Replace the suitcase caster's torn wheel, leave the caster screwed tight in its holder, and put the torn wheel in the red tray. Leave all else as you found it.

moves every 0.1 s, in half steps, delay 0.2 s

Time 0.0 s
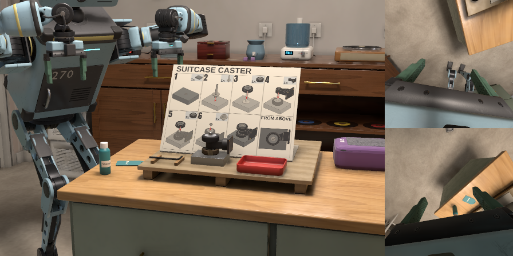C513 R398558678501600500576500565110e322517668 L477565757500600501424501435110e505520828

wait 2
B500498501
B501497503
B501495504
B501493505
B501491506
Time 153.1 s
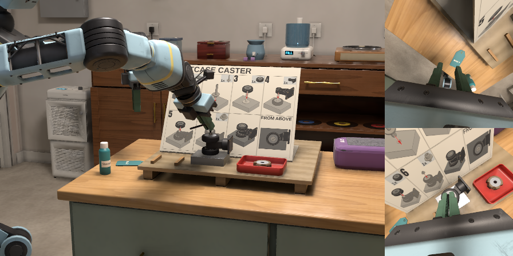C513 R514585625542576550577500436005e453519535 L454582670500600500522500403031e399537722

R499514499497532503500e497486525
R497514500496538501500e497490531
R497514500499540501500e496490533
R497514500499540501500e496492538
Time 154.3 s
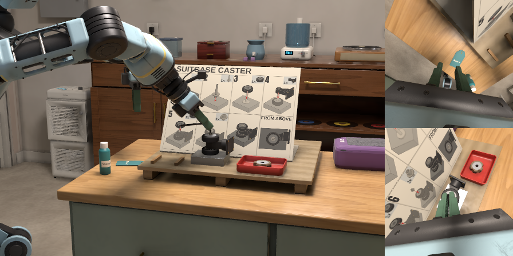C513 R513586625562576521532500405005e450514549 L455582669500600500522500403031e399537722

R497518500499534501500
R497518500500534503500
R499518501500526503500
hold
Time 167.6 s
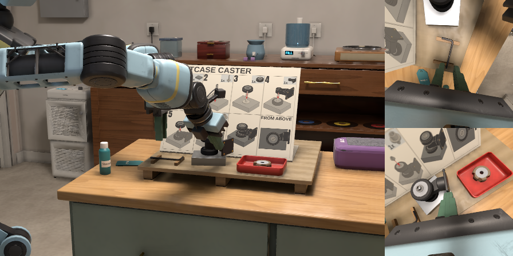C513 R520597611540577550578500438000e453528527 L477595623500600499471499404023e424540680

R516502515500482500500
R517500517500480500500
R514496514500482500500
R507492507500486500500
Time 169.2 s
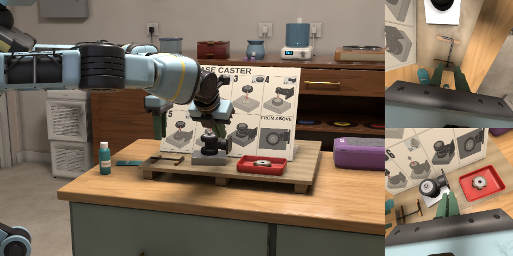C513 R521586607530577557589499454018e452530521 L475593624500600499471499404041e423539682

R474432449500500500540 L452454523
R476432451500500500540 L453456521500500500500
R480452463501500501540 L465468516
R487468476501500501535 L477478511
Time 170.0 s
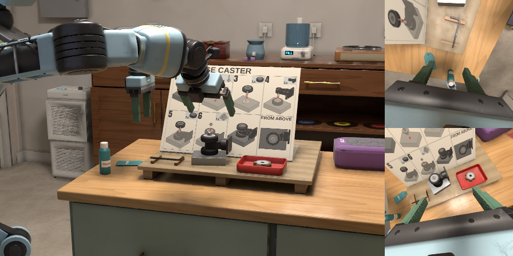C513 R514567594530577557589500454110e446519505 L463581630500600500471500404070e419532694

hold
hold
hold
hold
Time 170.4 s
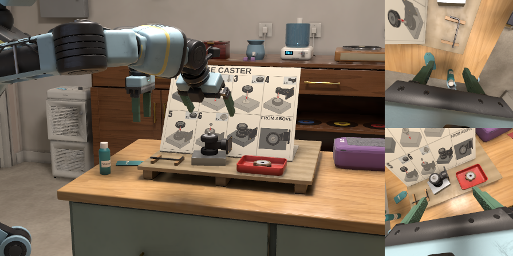C513 R514567594530577557589500454110e446519505 L463581630500600500471500404070e419532694

hold
hold
hold
hold
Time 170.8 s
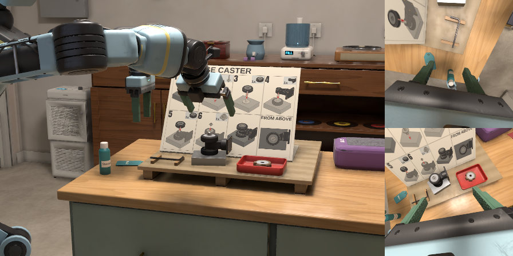C513 R514567594530577557589500454110e446519505 L463581630500600500471500404070e419532694

done
